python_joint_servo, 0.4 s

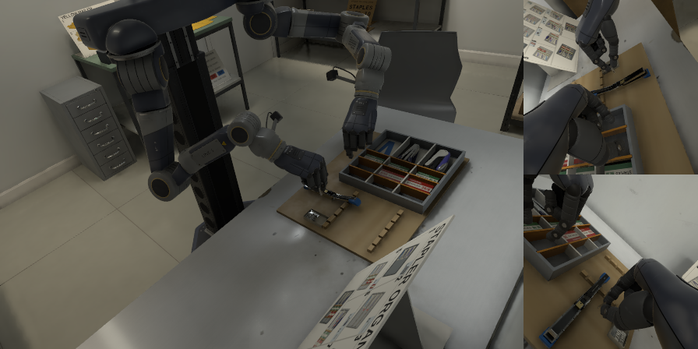R joints 42 15 -66 114 8 -67 13, 482 -58 814, 23 14 -96, 92 31 26, 0, tips 15 40 124, 16 55 126, 6 45 63, -10 42 56, -22 42 51. L joints 47 74 -89 91 95 -60 -37, 481 99 832, 0 0 -100, -25 97 0, 14, tips 15 -26 124, 15 -68 125, 6 -43 74, -10 -40 66, -22 -39 59. Torso joints 492. Base. Camera 908 -581 1397, -61 50 -61, 72 68 -16
right.servo_j([0.738, 0.264, -1.153, 1.989, 0.143, -1.177, 0.222])
right.gripper.move(0.000)
right.move_thumb(0.015, 0.040, 0.124)
right.move_index(0.016, 0.055, 0.126)
right.move_middle(0.006, 0.045, 0.063)
right.move_ring(-0.010, 0.042, 0.056)
right.move_little(-0.022, 0.042, 0.051)
left.servo_j([0.823, 1.287, -1.557, 1.591, 1.662, -1.047, -0.651])
left.gripper.move(0.014)
left.move_thumb(0.015, -0.026, 0.124)
left.move_index(0.015, -0.068, 0.125)
left.move_middle(0.006, -0.043, 0.074)
left.move_ring(-0.010, -0.040, 0.066)
left.move_little(-0.022, -0.039, 0.059)
torso.move(0.492)
base.move(0.000, 0.000, 0.000)

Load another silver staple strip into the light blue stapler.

right.servo_j([0.959, -0.129, -1.148, 2.045, 0.313, -1.010, -0.398])
right.move_thumb(0.016, 0.050, 0.121)
right.move_index(0.017, 0.047, 0.123)
right.move_middle(0.006, 0.045, 0.064)
left.servo_j([0.820, 1.287, -1.557, 1.588, 1.662, -1.047, -0.652])
left.move_thumb(0.015, -0.025, 0.124)
left.move_index(0.015, -0.067, 0.125)
left.move_little(-0.021, -0.039, 0.059)
